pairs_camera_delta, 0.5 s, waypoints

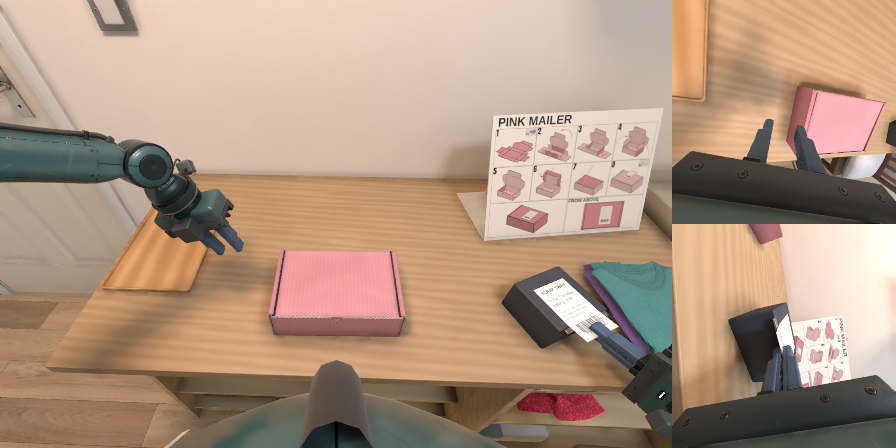R 455 187 548, -38 -51 77, -7 -81 -58, 1. L -202 41 593, 32 60 73, 95 -19 -27, 30. Base. Head 0 45. Camera 598, 0 -71 -70

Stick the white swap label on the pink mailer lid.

R: position x=-1 y=-15 z=-10 rotation rx=-6.2 ry=+1.6 rz=-1.5 grip=+1 | L: position x=+0 y=+0 z=+1 | base forward=+0 left=+0 turn_left=+0.0
